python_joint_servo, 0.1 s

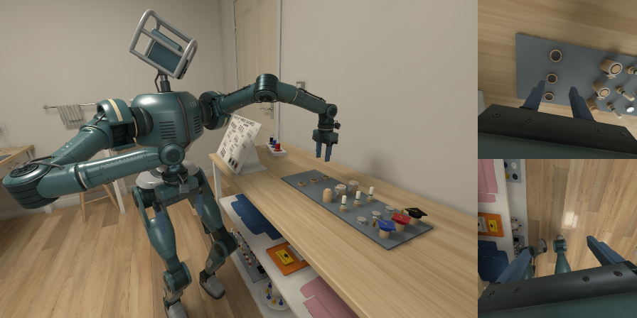R joints 70 48 -74 121 -101 97 -110, 379 -173 108, 0 0 -100, 0 -100 0, 110. L joints 110 0 119 78 -118 -68 0, 465 501 135, -1 0 -100, 92 -38 0, 47. Torso joints 358. Base. Camera 893 -400 484, -70 63 -34, 68 73 -5
right.servo_j([1.223, 0.841, -1.300, 2.111, -1.765, 1.694, -1.914])
right.gripper.move(0.110)
left.servo_j([1.921, 0.008, 2.083, 1.370, -2.058, -1.181, -0.007])
left.gripper.move(0.047)
torso.move(0.358)
base.move(0.000, 0.000, 0.000)

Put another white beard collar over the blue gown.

left.servo_j([1.852, -0.023, 2.094, 1.183, -2.045, -1.237, 0.207])
